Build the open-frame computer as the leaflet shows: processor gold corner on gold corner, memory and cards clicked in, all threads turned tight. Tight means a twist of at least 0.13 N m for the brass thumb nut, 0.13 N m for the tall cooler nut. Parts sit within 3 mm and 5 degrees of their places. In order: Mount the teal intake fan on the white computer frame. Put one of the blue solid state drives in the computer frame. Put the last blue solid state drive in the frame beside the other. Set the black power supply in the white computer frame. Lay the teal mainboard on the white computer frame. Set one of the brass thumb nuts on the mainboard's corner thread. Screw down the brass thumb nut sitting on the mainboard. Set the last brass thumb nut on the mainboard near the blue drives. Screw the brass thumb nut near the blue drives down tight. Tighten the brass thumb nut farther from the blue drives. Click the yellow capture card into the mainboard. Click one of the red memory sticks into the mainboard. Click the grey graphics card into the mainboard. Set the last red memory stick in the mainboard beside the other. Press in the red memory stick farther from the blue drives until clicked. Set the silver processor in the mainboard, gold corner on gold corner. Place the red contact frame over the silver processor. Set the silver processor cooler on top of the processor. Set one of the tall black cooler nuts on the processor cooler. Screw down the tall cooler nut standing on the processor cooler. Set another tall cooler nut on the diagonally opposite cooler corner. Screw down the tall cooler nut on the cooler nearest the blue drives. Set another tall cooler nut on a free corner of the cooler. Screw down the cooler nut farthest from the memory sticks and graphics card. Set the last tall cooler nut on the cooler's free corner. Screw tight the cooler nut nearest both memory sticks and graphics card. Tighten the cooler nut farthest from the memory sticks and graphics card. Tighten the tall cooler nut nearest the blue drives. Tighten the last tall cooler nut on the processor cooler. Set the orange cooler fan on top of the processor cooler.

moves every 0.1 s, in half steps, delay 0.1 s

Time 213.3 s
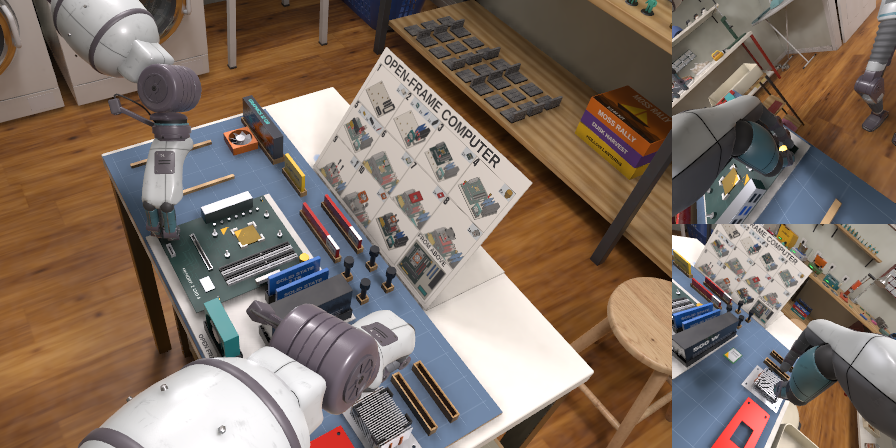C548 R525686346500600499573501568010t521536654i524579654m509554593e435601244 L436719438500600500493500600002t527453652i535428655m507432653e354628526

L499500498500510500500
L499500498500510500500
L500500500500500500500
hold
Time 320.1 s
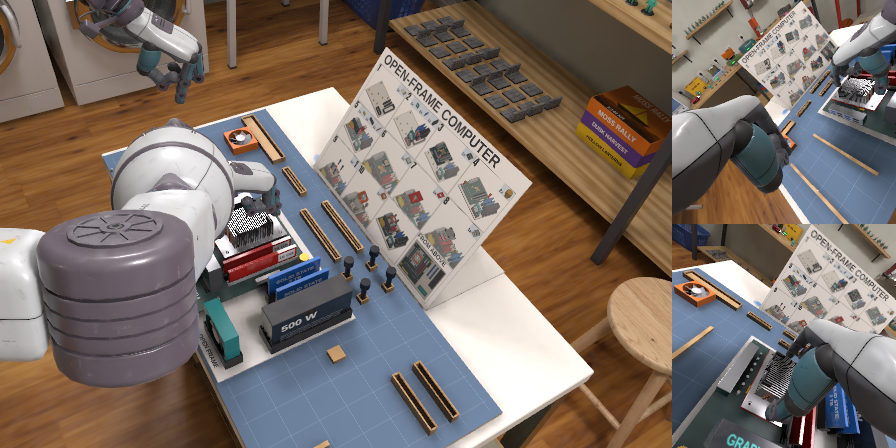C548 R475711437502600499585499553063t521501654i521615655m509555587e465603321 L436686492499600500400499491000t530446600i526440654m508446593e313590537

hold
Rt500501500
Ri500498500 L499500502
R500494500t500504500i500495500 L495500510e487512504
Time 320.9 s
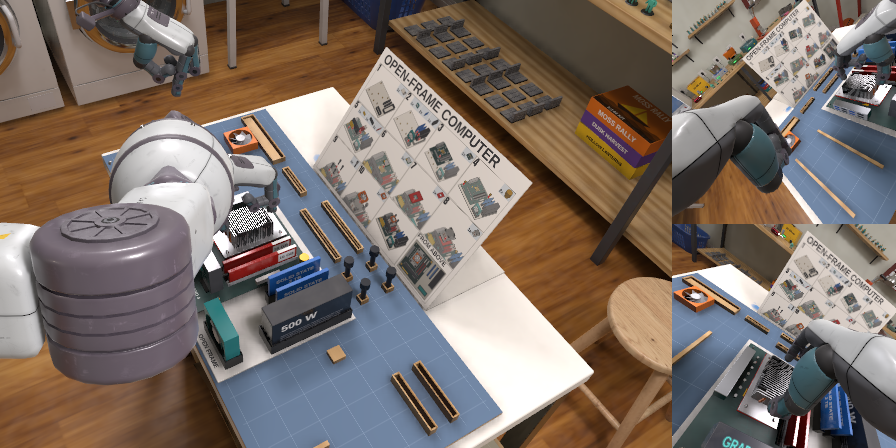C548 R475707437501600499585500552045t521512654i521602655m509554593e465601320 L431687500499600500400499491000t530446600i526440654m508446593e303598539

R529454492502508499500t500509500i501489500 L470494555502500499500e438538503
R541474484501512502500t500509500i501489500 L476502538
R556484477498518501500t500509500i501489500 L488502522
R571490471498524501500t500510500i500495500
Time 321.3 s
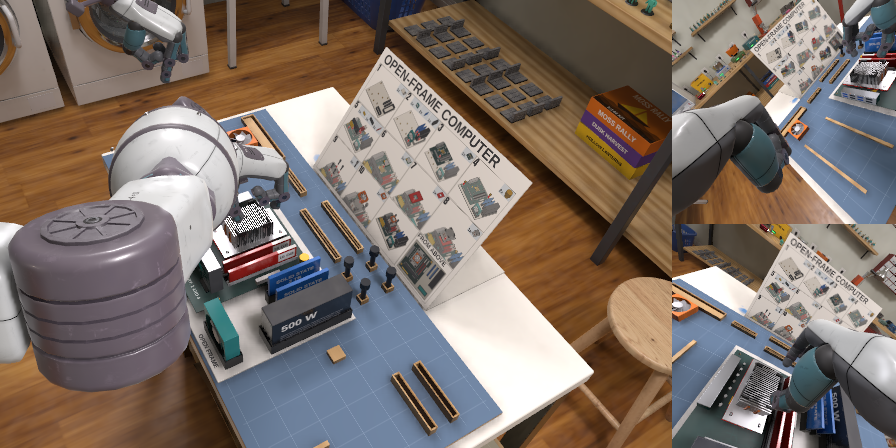C548 R484700434501600499590499544027t521523654i522588655m509554593e464597316 L426686509500600501400500491000t530446600i526440654m508446593e294603539

R578494469500526500500t500506500i500498500 L501502502
R582496468500526500500t501506498i501491498m500500499
R584494467500528500500t500500499i500499500m500500501e499496496
R584494465500528500500t500503500i500499500m500500501
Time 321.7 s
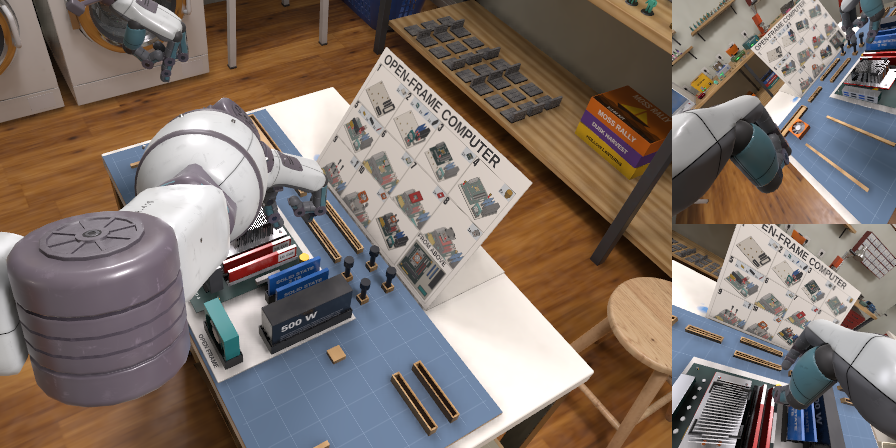C548 R501699427500600499597500526016t522531652i523581654m509554592e464597314 L426686509499600501400499491000t530446600i526440654m508446593e293603539

R578494469500526500500t500506499i500496499m500500499
R571498471500524500500t500498500i500501500m500501500
R562496476499520498500t500500501i500501500m499500500
R548500480499516498500t500504500i500497500m499500500 L500498500
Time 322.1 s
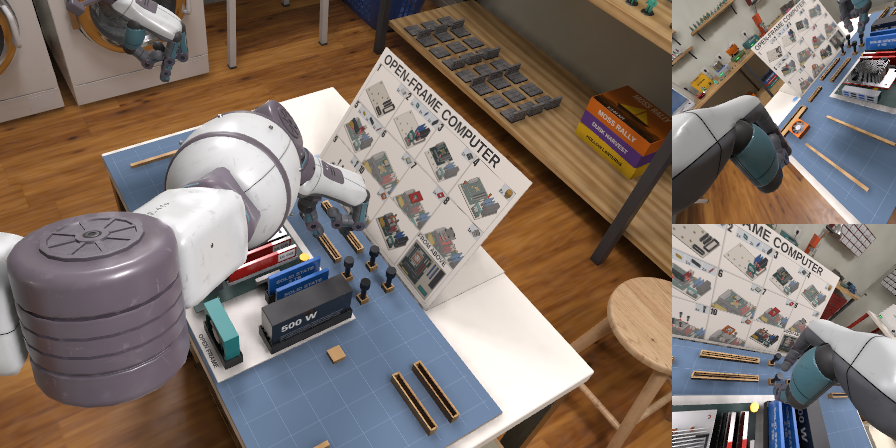C548 R517698421500600499600500509017t521531653i523583654m509555593e464598315 L426686509499600501400499490000t530446600i526440654m508446593e294603539

R535510485500512500500t500499501i500502501m500500501
R522524491500508500500t499500500i500501501
R512534497t500498500
R504540499
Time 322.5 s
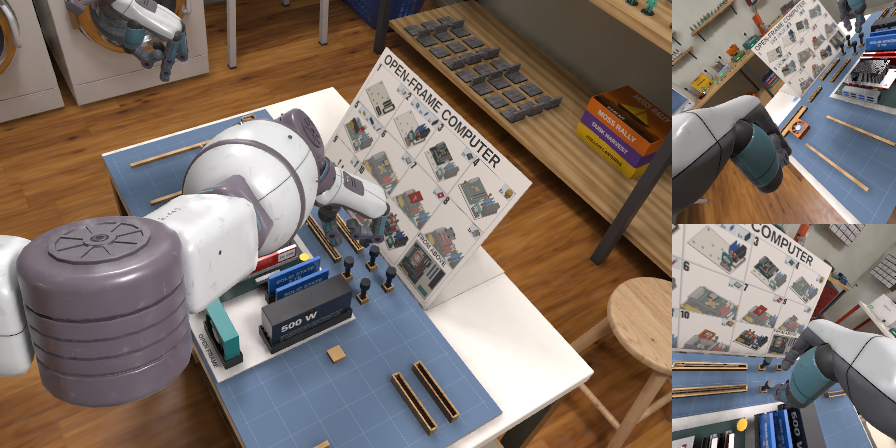C548 R522701419499600499600501502016t521532653i523583655m508555593e465600316 L426686509499600501400499490000t530446600i526440654m508446593e294603539

R500538500
R500526500
R500514500
hold
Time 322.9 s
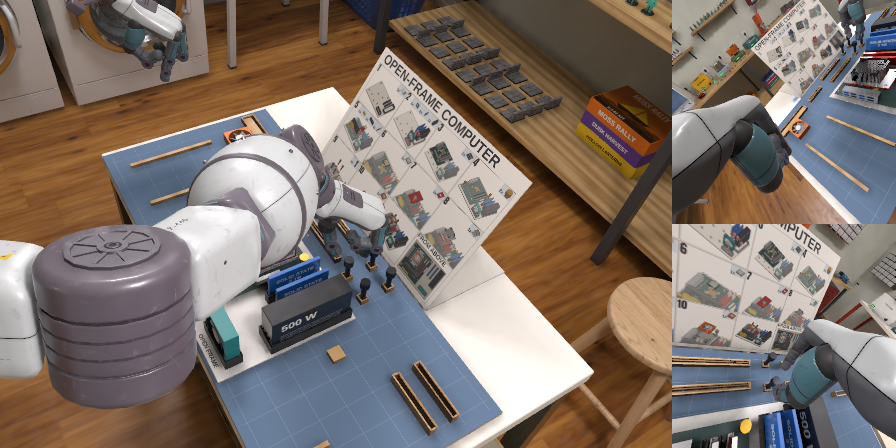C548 R522707420500600499600500502016t521533653i523583655m509555593e465604317 L426686509499600501400499490000t530446600i526440654m508446593e294603539

hold
hold
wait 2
R502512499
R502524499e501506512
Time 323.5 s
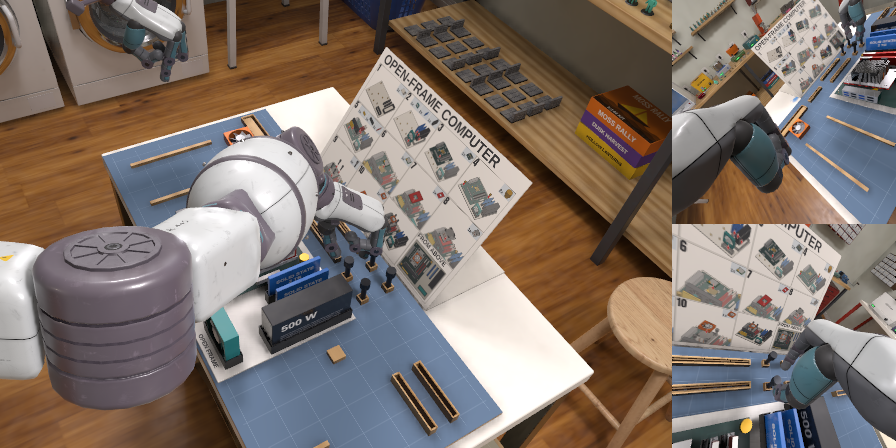C548 R522709419500600499600500502016t521533653i523583655m509555593e465605317 L426686509499600501400499490000t530446600i526440654m508446593e294603539

R502532499e501510512
R502526501500500500500
R500520500
R500506500
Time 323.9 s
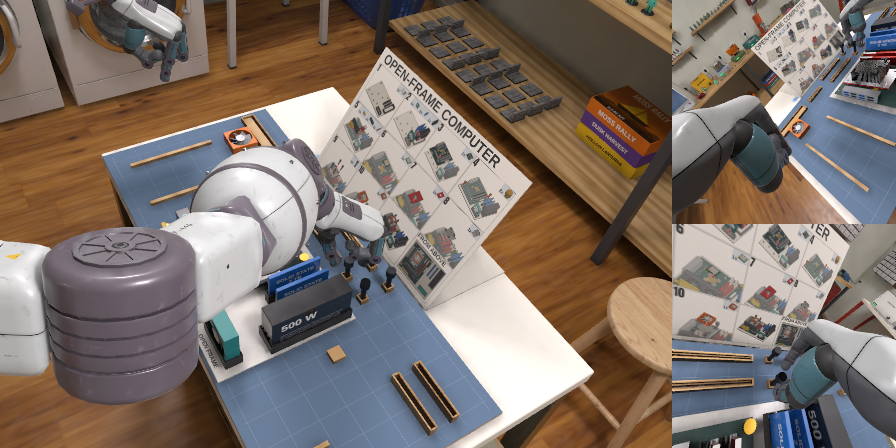C548 R522714419499600499600501502016t521533653i523583655m509555593e465607319 L426686509499600501400499490000t530446600i526440654m508446593e294603539

hold
hold
Rt500501500i500497499
Rt500505501i500494500
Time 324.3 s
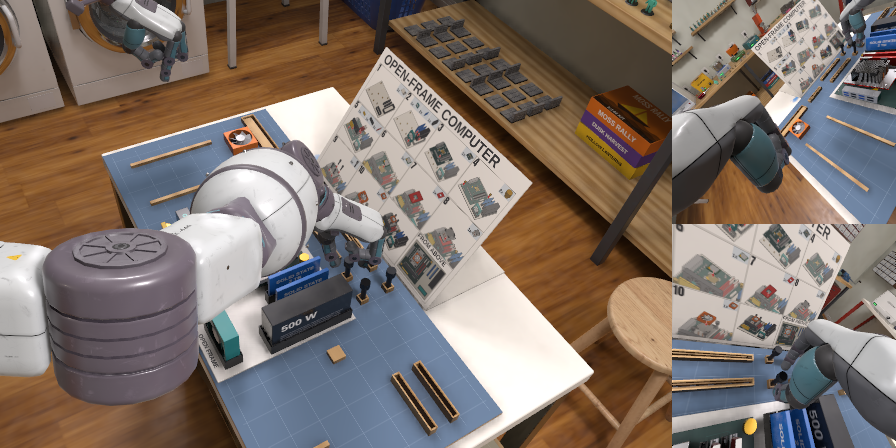C548 R522714419500600499600500502016t521533653i523583655m509555593e465608319 L426686509499600501400499490000t530446600i526440654m508446593e294603539

Rt500505500
Rt500505500i501495500
Rt500505500i501494500
Ri501494500
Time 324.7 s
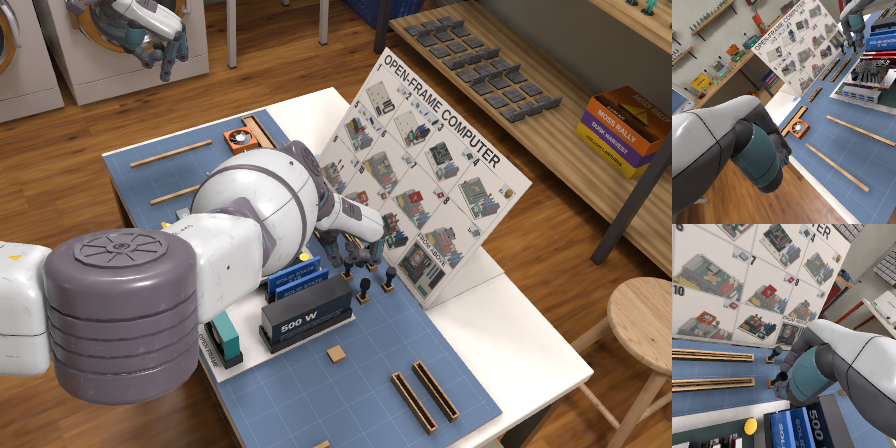C548 R522714419500600499600500502007t522538653i524577655m509555593e465608319 L426686509499600501400499490000t530446600i526440654m508446593e294603539

Rt500504500i501495500
Rt500503499i500497499m500500499
Rt501506498i501494498m500500497
Rt501510497i501491497m500499496
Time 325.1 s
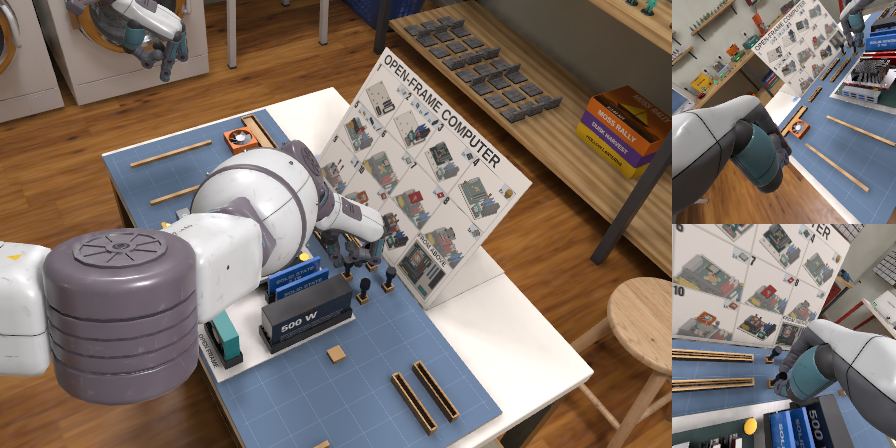C548 R522714419500600499600500502004t522539653i524574655m509555592e465608319 L426686509499600501400499490000t530446600i526440654m508446593e294603539

Ri501491497m500499496
Rt501510498i502490497m500500496
Rm500500496
Rt501510497m500500496
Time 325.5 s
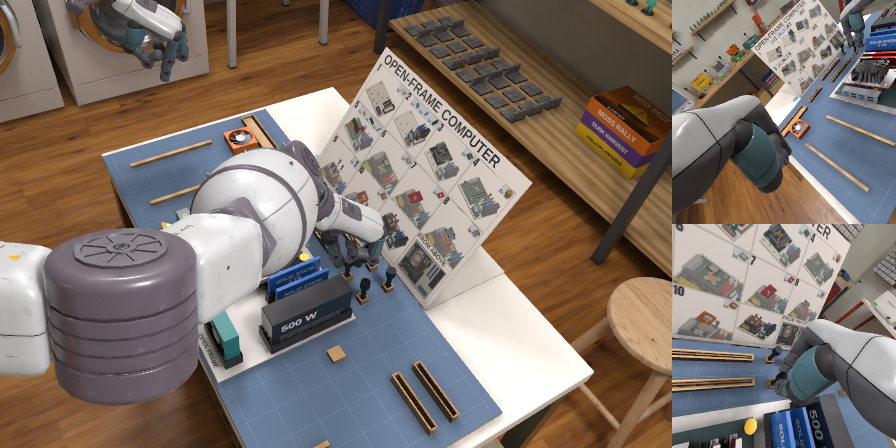C548 R522714419500600499600500502003t521540653i525573655m509554587e465608319 L426686509499600501400499490000t530446600i526440654m508446593e294603539

hold
R500498500i501490497m500500496
R500486500
R500470500m500500496
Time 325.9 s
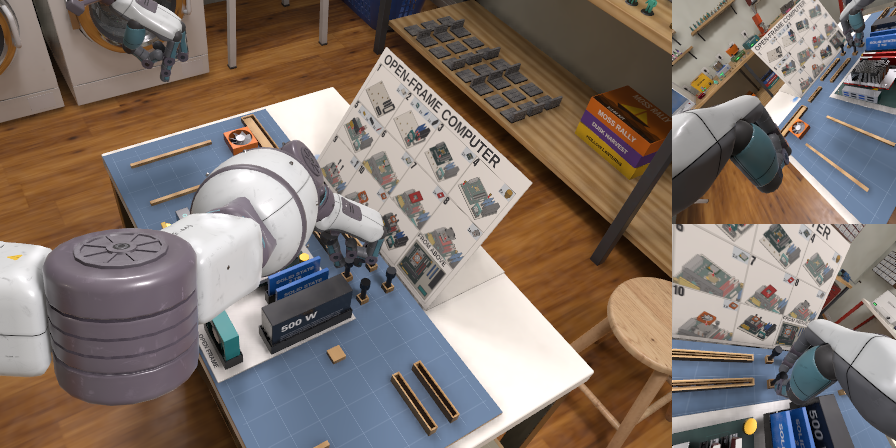C548 R522714419500600499600500502003t521540653i525573655m509554583e465607319 L426686509499600501400499490000t530446600i526440654m508446593e294603539

R500444500
R496422501500502500500t502510498m500501497
R481414506500508500500
R462424511500514500500
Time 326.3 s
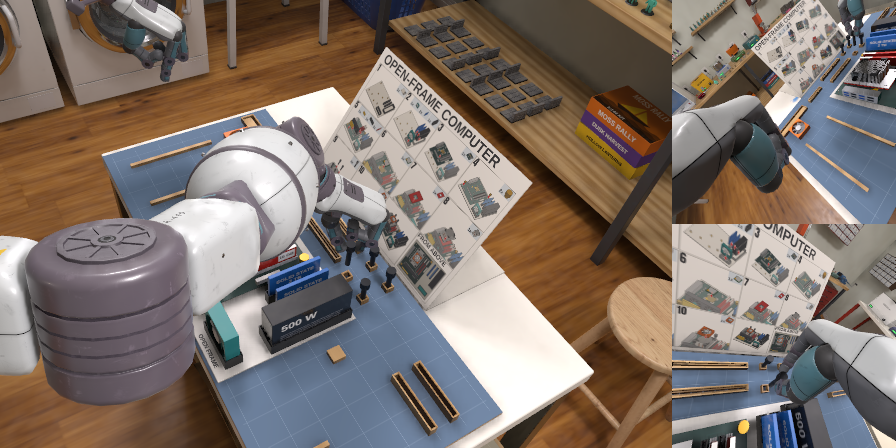C548 R521699420500600500600500500003t521540653i525573655m509555579e465600316 L426686509499600501400499490000t530446600i526440654m508446593e294603539

R428448523501524502500e497462526
R401470533499536502500
R380484537498544501500
R370488540498546501500
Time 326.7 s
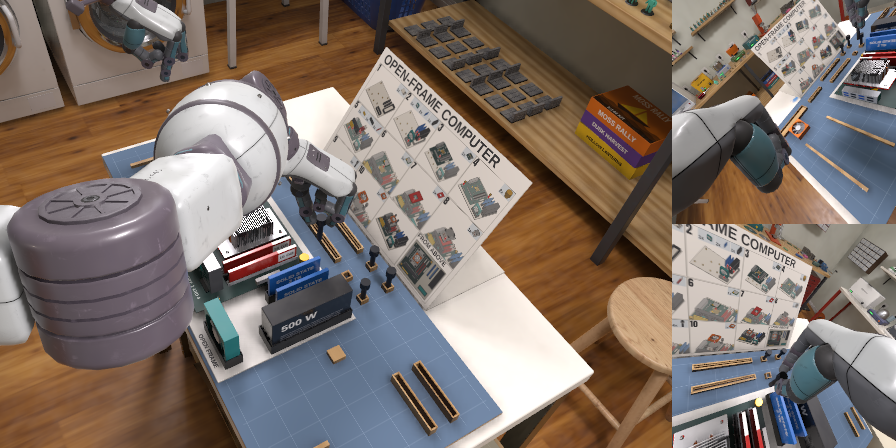C548 R502691425500600501597500476003t521541653i525573655m509555579e464594323 L426686509499600501400499490000t530446600i526440654m508446593e294602539

R366488541496548501500
R366488541496548501500
R374488539496546501500e492502594
R385492536497540503500e484484596
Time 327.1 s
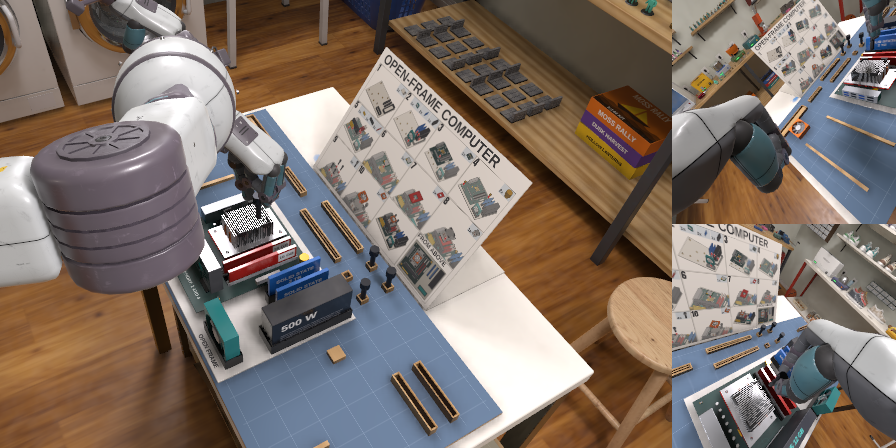C548 R474688433501600501584499445003t521541653i525573655m509555579e463594341 L426686509499600501400499490000t530446600i526440654m508446593e294603539

R410506528497532503500e482478582
R437522520497524503500e487496562
R464554511497514503500t503510497i501490497m500501500e496530543
R487574504e500544529
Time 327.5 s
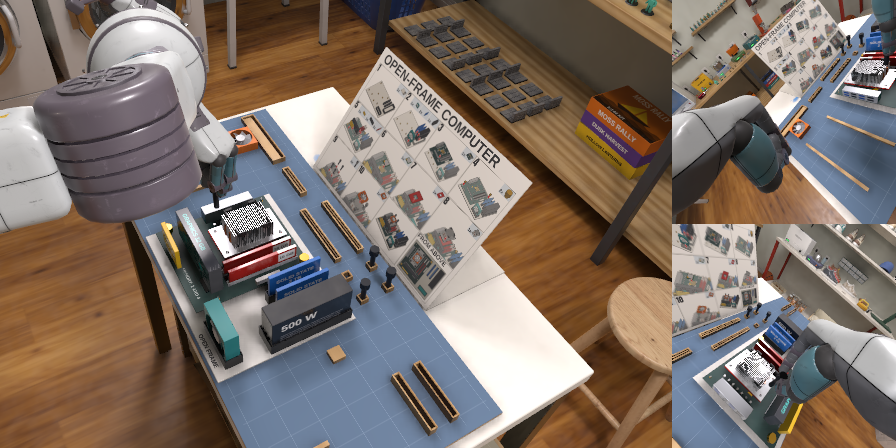C548 R460692437500600499572499431003t521541653i524573655m509555579e460594354 L425686509499600501400499490000t530446600i526440654m508446593e294603539

R499564502
R500542500
R498520499
hold
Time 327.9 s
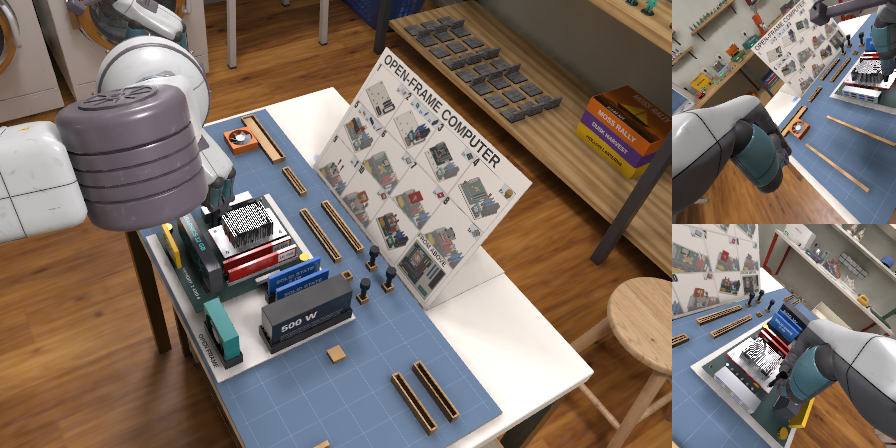C548 R460702437500600499572499431004t522541653i524573655m509556579e460599356 L426686509499600501400499491000t530446600i526440654m508446593e294603539

hold
hold
hold
R500506500499500498500
R498512501499500496500
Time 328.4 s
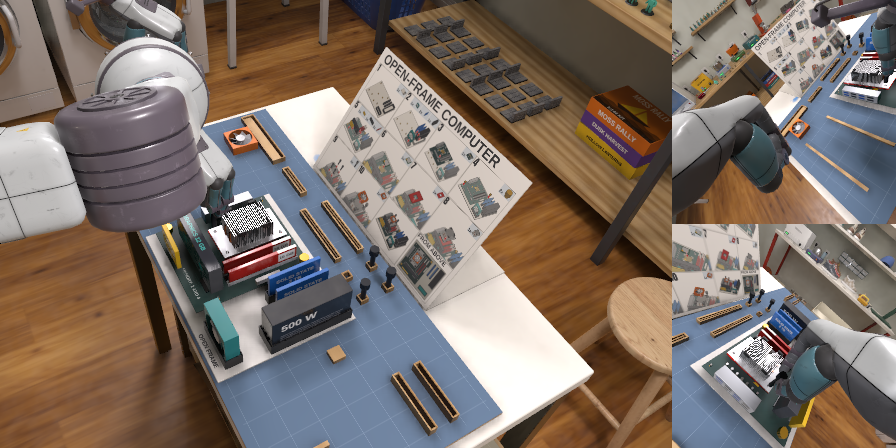C548 R460702437500600499572499431004t522541653i524573655m509556579e460599356 L426686509499600501400499490000t530446600i526440654m508446593e294603539

R498516499
R499516498499504498500
R499510498500518500500
R500504500500536500500
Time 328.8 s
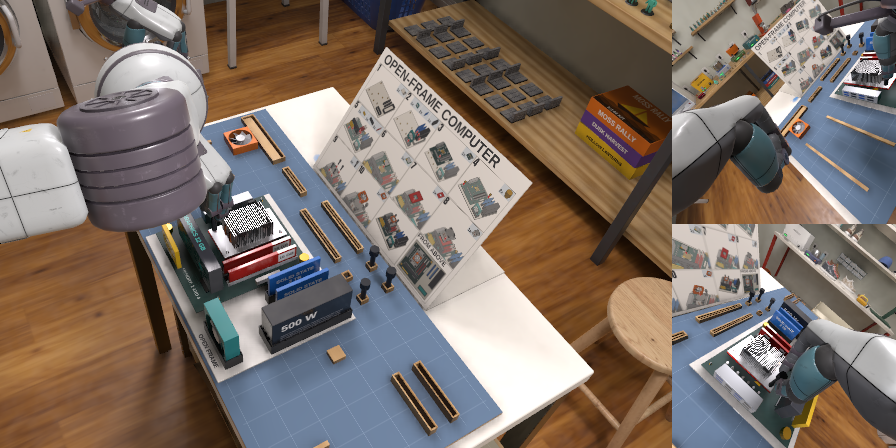C548 R459705437502600498570497429004t522541653i524574655m509556579e460602358 L426686509499600501400499490000t530446600i526440654m508446593e294603539

R501502502500554500500
R501502502500564500500
R501502502501560502500
R499502502499550502500
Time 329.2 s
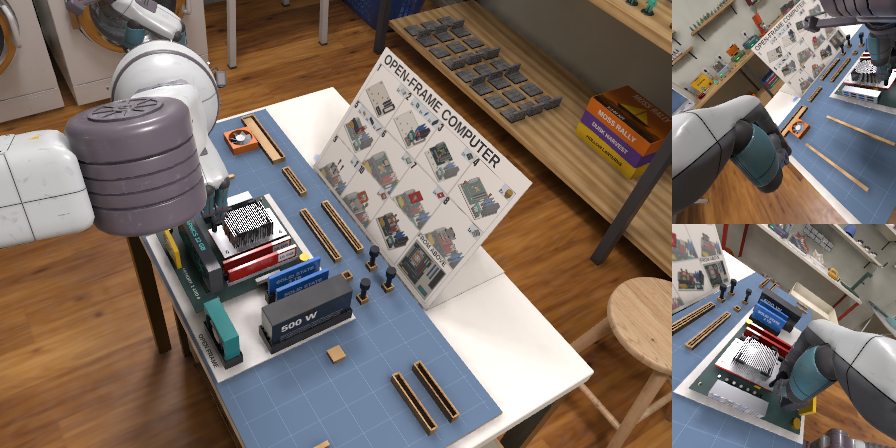C548 R459705437501600498538498407004t521541653i524574655m509556579e460608361 L426686509499600501400499490000t530446600i526440654m508446593e294603539

R501498502498534501500
R500494500500520500500
R500492500
hold
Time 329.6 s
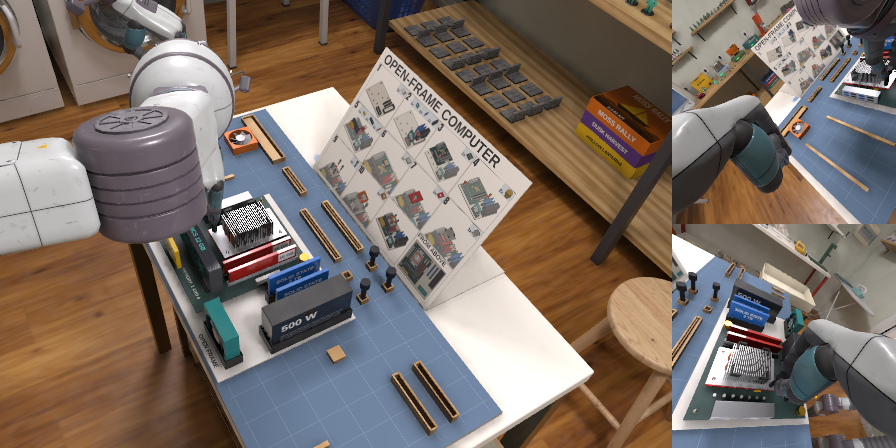C548 R459705437501600498518498402004t522541653i524574655m509556579e459611362 L426686509499600501400499490000t530446600i526440654m508446593e294603539

hold
hold
R500500500
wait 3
Rt502508498i501491497
Rt501503499i501496499
Rt500499500i500501500
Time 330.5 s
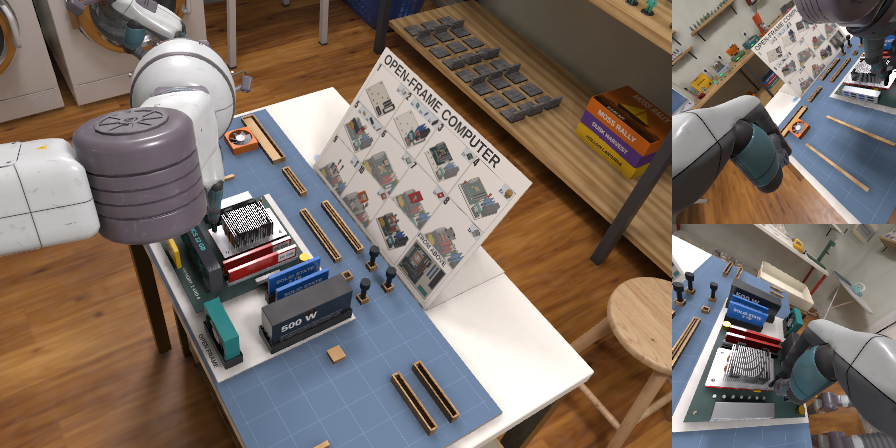C548 R459705437501600498517498401006t522539653i524575655m509556579e459611362 L426686509499600501400499490000t530446600i526440654m508446593e294603539

hold
Ri500501500
Rt500499500i500501500
Rt500498500i499502500
Rt500496500i499503500
Rt500498500m500500501
Ri500502500m500498505
Rt500501500m500496507
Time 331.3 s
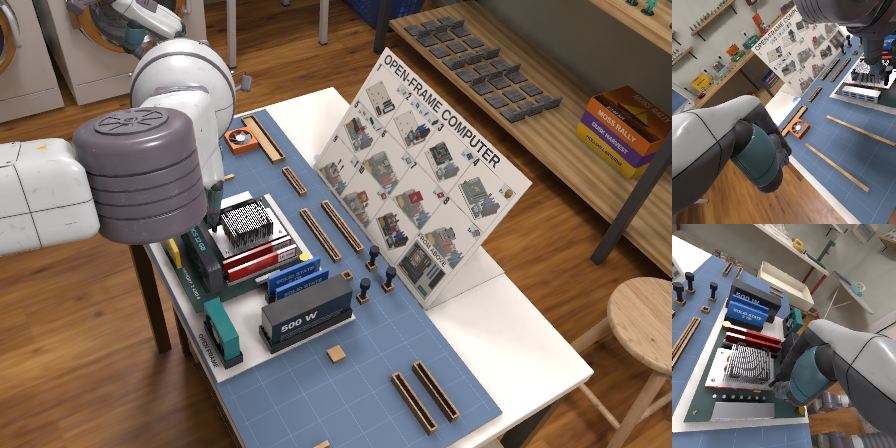C548 R459705437501600498517498401011t522536653i523578655m509556579e459611362 L426686509499600501400499490000t530446600i526440654m508446593e294603539

Rm500499506
Rm500500504
R500498500500492500500m500500503
R501498502500480500500m500500503
